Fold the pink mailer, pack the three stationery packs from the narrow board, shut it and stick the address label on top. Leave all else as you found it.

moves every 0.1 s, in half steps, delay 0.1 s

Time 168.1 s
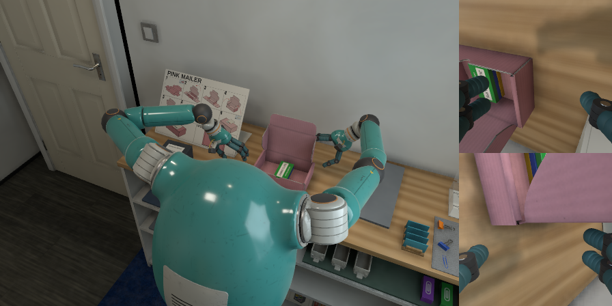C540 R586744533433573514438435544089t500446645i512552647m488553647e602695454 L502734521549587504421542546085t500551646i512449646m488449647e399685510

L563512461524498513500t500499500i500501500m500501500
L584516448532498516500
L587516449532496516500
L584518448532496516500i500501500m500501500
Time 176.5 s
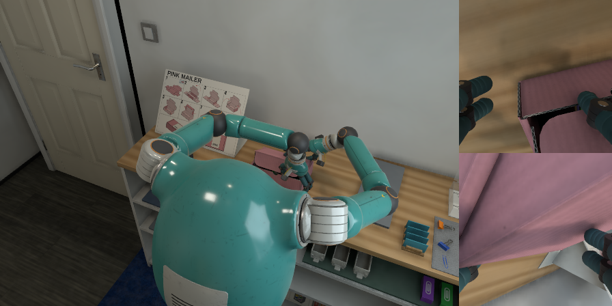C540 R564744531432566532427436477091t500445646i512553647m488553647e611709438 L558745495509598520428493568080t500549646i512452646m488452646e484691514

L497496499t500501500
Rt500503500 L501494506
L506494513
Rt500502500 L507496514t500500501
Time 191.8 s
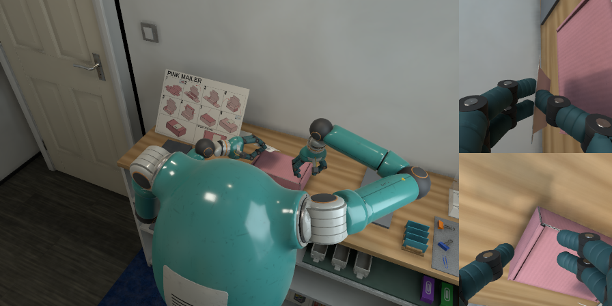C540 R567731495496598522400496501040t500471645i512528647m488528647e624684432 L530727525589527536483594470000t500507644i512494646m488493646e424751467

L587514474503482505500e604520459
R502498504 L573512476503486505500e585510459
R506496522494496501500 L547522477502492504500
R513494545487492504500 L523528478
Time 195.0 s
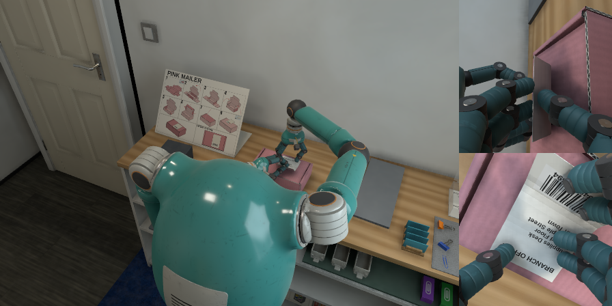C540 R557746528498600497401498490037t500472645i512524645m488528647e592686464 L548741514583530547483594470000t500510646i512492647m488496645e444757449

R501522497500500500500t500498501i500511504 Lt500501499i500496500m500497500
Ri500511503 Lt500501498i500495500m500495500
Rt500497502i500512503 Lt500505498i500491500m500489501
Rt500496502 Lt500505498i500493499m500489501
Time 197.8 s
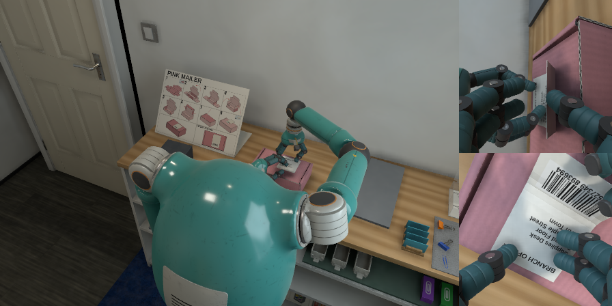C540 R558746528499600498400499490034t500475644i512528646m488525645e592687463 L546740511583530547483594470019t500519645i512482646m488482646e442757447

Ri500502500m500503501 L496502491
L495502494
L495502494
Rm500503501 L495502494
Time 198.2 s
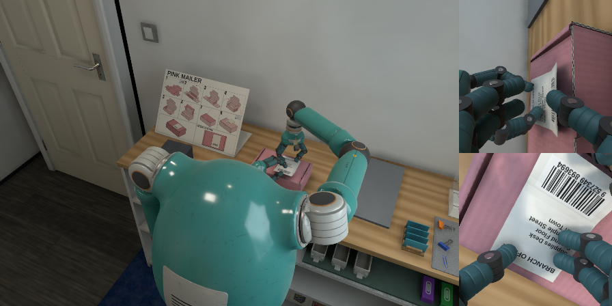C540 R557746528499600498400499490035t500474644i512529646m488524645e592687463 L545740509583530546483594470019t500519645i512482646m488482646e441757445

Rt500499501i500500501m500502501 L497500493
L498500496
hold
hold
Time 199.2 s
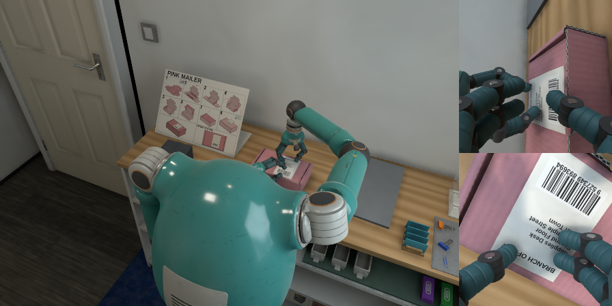C540 R557746528499600498400499490035t500474644i512529646m488524646e592687463 L544740507583530547483594470019t500519645i512482646m488482646e440757443

Rm500503501 L477496516501508497500t500501500i500499500m500499500
R501518497 L449490529501518493500t500502500i500498500m500498500
R499508498t500496501m500503501 L425484543500524491500
R499496498t500495501i500501500m500505501 L416480552497526490500
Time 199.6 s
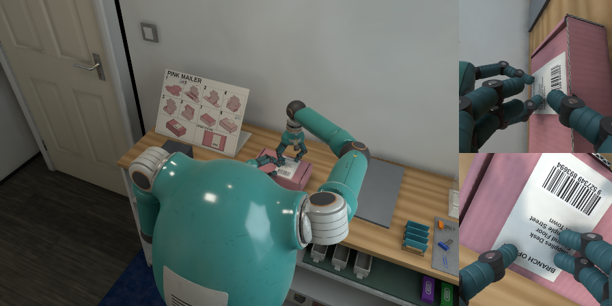C540 R558746528499600498400499490036t500475644i512530646m488525646e592686463 L537739510588527540484595472022t500520645i512481646m488481646e431756449

R500480496t500494501 L417476558497524493500t500501500m500499500e364420605
R502464495502500499500m500504500 L419472561495522494500t500501500i500499500m500499500e377398599
R498468492 L425472561493520495500m500499500e396392583
R495482489502500499500 L430478562492518497500e433422550
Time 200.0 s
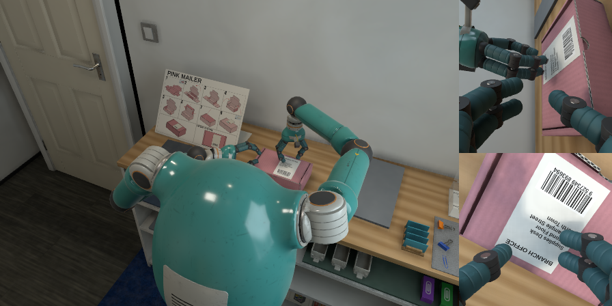C540 R557741528500600499400500490044t500469645i512530646m488530647e593684463 L520733522595522523484595473024t500521645i512480646m488480647e403740472

R485492474505500497500 L438480561492514497500e469460524
R475494452509500496500 L449480551494512496500e490482511
R474500450507500497500 L466484532496510497500
R483506468504500498500 L486492511
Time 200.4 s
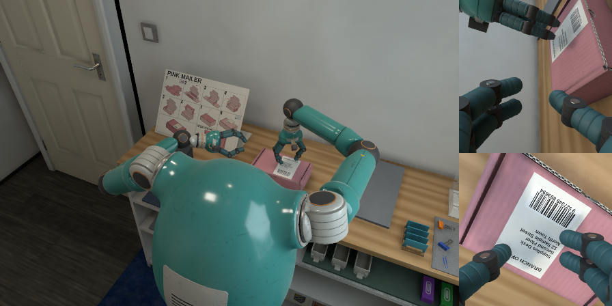C540 R554738522502600503401502490045t500468645i512530646m488531646e598684461 L508729533597522514483594471025t500521645i512480647m488480647e394729479

R490524483 L498504501
R496536491500500500500
R497540495
R498536496
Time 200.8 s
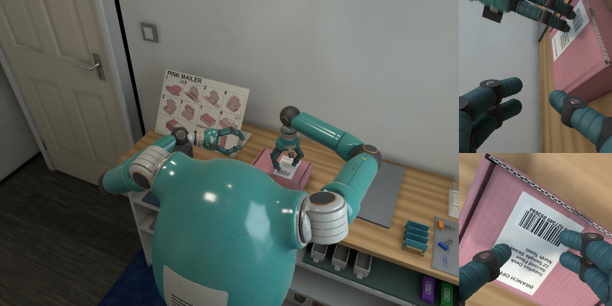C540 R552743517503600505401503490045t500468645i512530646m488531646e599686459 L506727535597521512483594471025t500521645i512480647m488480647e394728480

R500528500
R500524500
R502524499
hold
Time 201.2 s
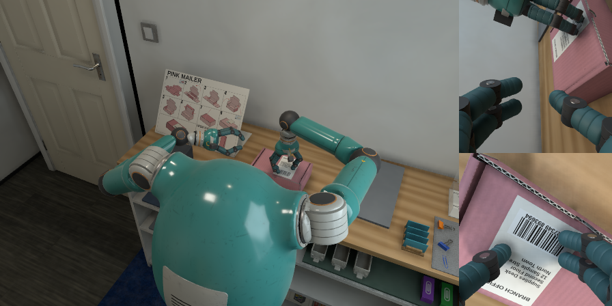C540 R551746517502600505401503490044t500468645i512529645m488529646e599689458 L506727535597521512483594471025t500521645i512480647m488480647e394728480

Ri500502502
Rt500498501i500505502m500505502
R503512501i500506503
R503498501t500497501i500507503m500507502
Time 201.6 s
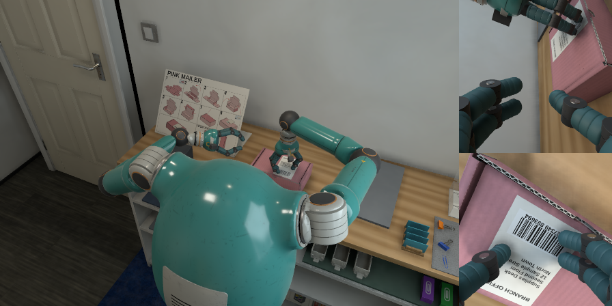C540 R551746517502600505401503490044t500468645i512529645m488529646e599689458 L506728534597521512483594470025t500521645i512480647m488480647e394728479

R502474499i500508503m500507502
R500450500t500499500m500506501
R504440498i500501499m500500499
R508448494501502502500i500498498m500498499e513466496
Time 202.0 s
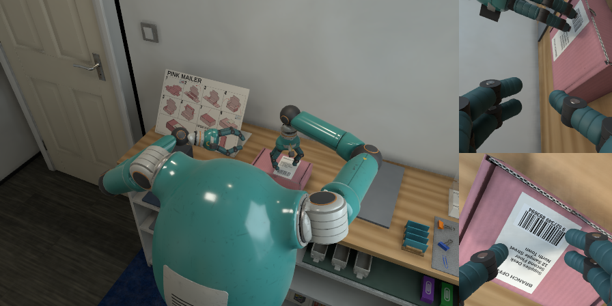C540 R551739517503600505401503490054t500465646i512536648m488536648e600686459 L506727535597521512483594471025t500521645i512480647m488480647e394728480

R526454481505506506500i500497498
R547456464512512512500
R565460446517518516500i500499500m500499500
R576466437518520520500
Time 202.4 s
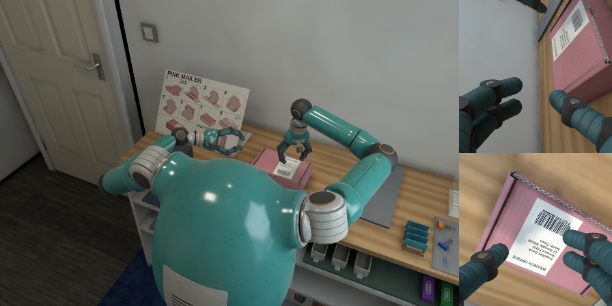C540 R557730513499599510400499495051t500466646i512533646m488534647e608681453 L506728535597521512483594470025t500521645i512480647m488480647e394728480

R577476439518520520500
R571484444518518518500
R548492461512512512500
R521498483
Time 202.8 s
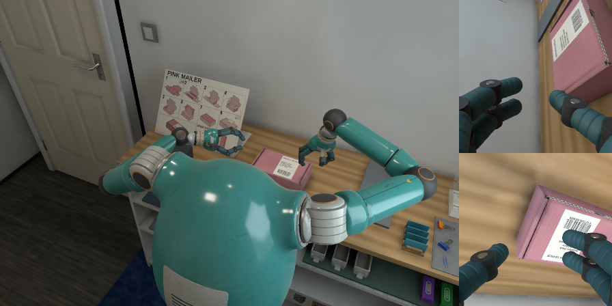C540 R572724501488596525401485508051t500466646i512533647m488533647e626681429 L506728535597521512483594470025t500521645i512480647m488480647e394728480

hold
R499502503498500501500
hold
hold
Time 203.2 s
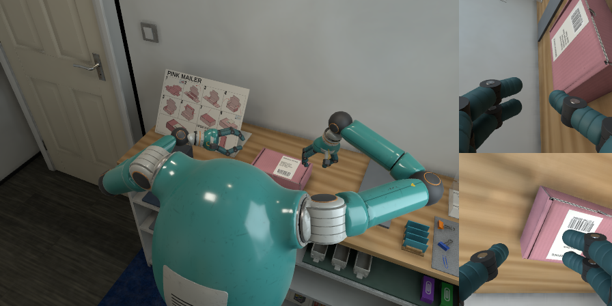C540 R575724499486595528402483510051t500466646i512533647m488533647e628681424 L506728535597521512483594470025t500521645i512480647m488480647e394728480

hold
hold
R501502502 L499500498
L499500498
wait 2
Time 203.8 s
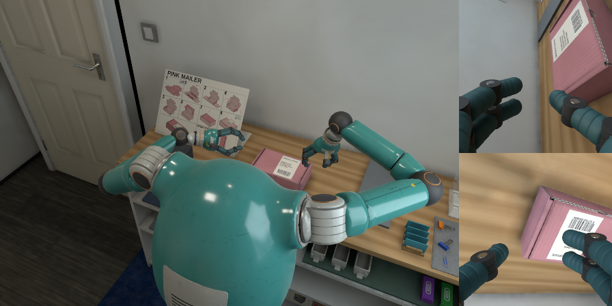C540 R575724499486595528402483510051t500466646i512533647m488533647e628681424 L506727535597521512483594470025t500521645i512480647m488480647e394728480

hold
hold
hold
hold
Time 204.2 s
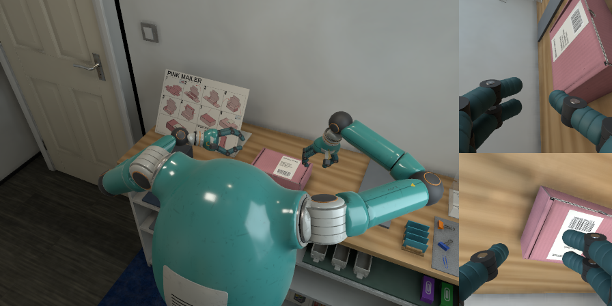C540 R575724499486595528402483510051t500466646i512533647m488533647e628681424 L506728535597521512483594470025t500521645i512480647m488480647e394728479

hold
hold
hold
hold
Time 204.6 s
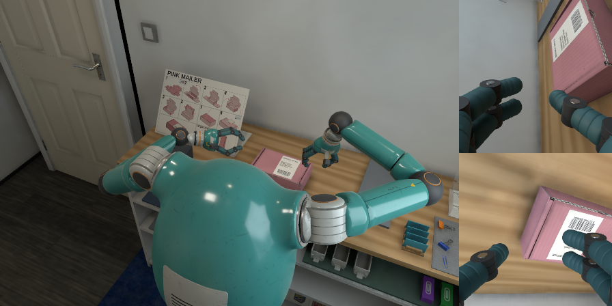C540 R575724499486595528402483510051t500466646i512533647m488533647e628681424 L506728535597521512483594470025t500521645i512480647m488480647e394728479

done
